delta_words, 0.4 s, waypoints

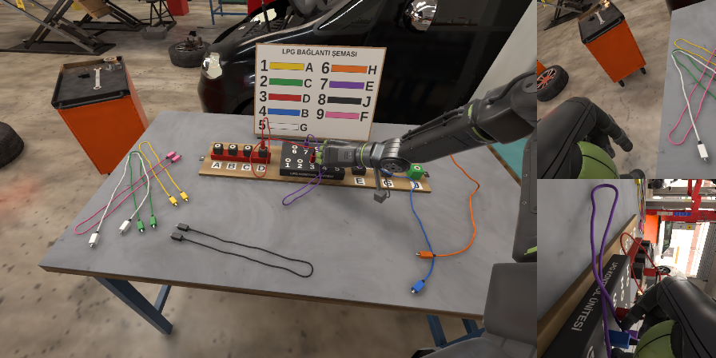R 176 491 571, -9 63 77, -100 -7 -6, 12, tips 15 28 124, 15 66 126, 7 44 74, -10 40 66, -22 39 59. L -513 343 257, 15 99 7, 45 0 -89, 12, tips 15 -28 124, 15 -65 125, 6 -44 74, -10 -40 66, -21 -39 60. Base. Head -16 45. Camera 1378, 0 71 70, 100 0 0

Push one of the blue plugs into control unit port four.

R right 20 up 5 tipnear 4 cw 8 tipleft 4 open 1t500499500i500500500m500500500r500500500l500500500 L right 0 open 1i500500500m500500500r500500499l501500499 B500500500 E503500
